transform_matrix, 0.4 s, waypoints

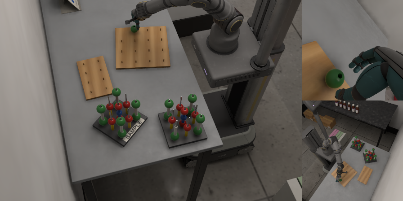R 414 -243 63, 0 0 -100, 0 -100 0, 47, tips 13 9 105, 18 69 105, 3 69 105. Base. Camera 718 1083 1484, -15 -52 -84, -96 27 1
matrix: 1.000 0.001 0.001 0.414 0.001 -1.000 0.003 -0.243 0.001 -0.003 -1.000 0.063; gripper: 0.047; thumb: 0.013 0.009 0.105; index: 0.018 0.069 0.105; middle: 0.003 0.069 0.105
base: 0.000 0.000 0.000

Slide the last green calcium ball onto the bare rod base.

matrix: 1.000 0.001 0.003 0.426 0.001 -1.000 0.003 -0.243 0.003 -0.003 -1.000 0.037; gripper: 0.041; thumb: 0.013 0.012 0.105; index: 0.018 0.067 0.105; middle: 0.003 0.067 0.105
